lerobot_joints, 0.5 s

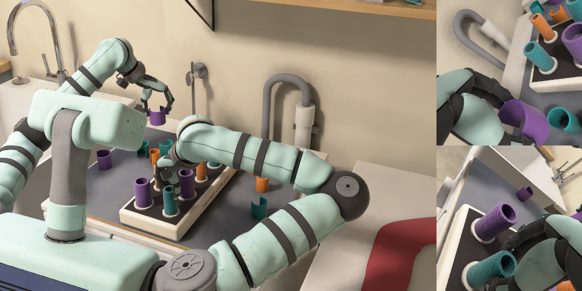R joints 115 73 -55 135 122 -80 60, 411 -55 961, 1 1 -100, 51 86 2, 31, tips 13 16 105, 18 60 105, 3 60 105. L joints 108 45 -37 62 115 -106 22, 700 119 996, 1 2 -100, -64 77 1, 40, tips 13 -12 105, 18 -64 105, 4 -64 105. Torso joints 84. Base. Camera -369 -474 1591, 81 31 -50, 36 -93 -1
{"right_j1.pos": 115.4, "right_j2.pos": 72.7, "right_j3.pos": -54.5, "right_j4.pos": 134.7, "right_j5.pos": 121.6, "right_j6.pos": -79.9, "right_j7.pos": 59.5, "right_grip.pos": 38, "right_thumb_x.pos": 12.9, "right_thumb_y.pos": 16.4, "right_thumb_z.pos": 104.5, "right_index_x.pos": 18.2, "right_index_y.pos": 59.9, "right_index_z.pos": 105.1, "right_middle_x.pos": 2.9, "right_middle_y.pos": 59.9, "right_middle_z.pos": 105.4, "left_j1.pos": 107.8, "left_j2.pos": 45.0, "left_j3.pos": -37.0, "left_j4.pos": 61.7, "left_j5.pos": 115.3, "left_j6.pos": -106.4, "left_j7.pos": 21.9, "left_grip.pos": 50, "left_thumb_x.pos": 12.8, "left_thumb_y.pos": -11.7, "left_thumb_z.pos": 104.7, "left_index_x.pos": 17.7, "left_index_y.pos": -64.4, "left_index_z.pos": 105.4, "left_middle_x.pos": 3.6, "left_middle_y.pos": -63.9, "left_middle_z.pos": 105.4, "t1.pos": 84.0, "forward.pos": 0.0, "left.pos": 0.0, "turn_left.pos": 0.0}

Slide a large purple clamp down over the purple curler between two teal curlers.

{"right_j1.pos": 119.7, "right_j2.pos": 73.9, "right_j3.pos": -58.0, "right_j4.pos": 120.4, "right_j5.pos": 124.2, "right_j6.pos": -87.4, "right_j7.pos": 61.5, "right_grip.pos": 52, "right_thumb_x.pos": 12.9, "right_thumb_y.pos": 12.4, "right_thumb_z.pos": 104.5, "right_index_x.pos": 18.2, "right_index_y.pos": 65.9, "right_index_z.pos": 105.1, "right_middle_x.pos": 2.9, "right_middle_y.pos": 66.9, "right_middle_z.pos": 105.4, "left_j1.pos": 113.6, "left_j2.pos": 40.2, "left_j3.pos": -45.2, "left_j4.pos": 75.6, "left_j5.pos": 110.0, "left_j6.pos": -104.2, "left_j7.pos": 50.6, "left_grip.pos": 31, "left_thumb_x.pos": 13.9, "left_thumb_y.pos": -17.3, "left_thumb_z.pos": 103.8, "left_index_x.pos": 17.7, "left_index_y.pos": -61.4, "left_index_z.pos": 105.4, "left_middle_x.pos": 3.3, "left_middle_y.pos": -62.0, "left_middle_z.pos": 105.1, "t1.pos": 84.0, "forward.pos": 0.0, "left.pos": 0.0, "turn_left.pos": 0.0}
